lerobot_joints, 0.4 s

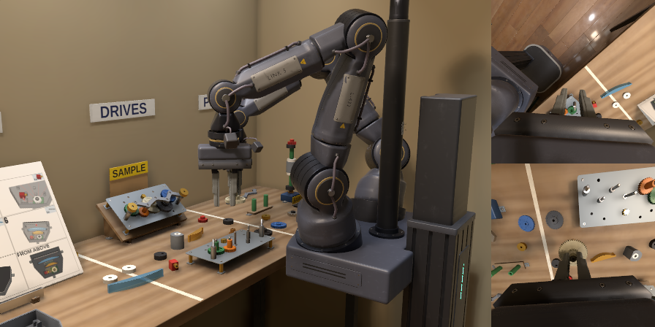R joints -34 45 6 91 -24 60 54, 420 61 133, 0 0 -100, 0 100 0, 13. L joints 52 -24 4 124 -12 66 -91, 181 401 221, 0 0 -100, 74 68 0, 23. Torso joints 514. Camera -516 1254 524, 59 -78 -20, -80 -60 0
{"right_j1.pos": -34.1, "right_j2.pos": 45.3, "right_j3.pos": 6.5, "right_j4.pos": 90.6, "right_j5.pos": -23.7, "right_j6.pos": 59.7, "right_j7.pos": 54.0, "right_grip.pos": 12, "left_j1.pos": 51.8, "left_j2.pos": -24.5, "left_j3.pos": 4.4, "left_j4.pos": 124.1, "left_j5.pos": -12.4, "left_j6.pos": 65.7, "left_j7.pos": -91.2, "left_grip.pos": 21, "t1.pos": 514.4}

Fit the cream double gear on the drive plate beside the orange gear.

{"right_j1.pos": -44.2, "right_j2.pos": 49.8, "right_j3.pos": 9.2, "right_j4.pos": 89.1, "right_j5.pos": -22.6, "right_j6.pos": 59.8, "right_j7.pos": 65.8, "right_grip.pos": 0, "left_j1.pos": 51.8, "left_j2.pos": -24.5, "left_j3.pos": 4.4, "left_j4.pos": 124.1, "left_j5.pos": -12.3, "left_j6.pos": 65.7, "left_j7.pos": -91.3, "left_grip.pos": 21, "t1.pos": 514.4}
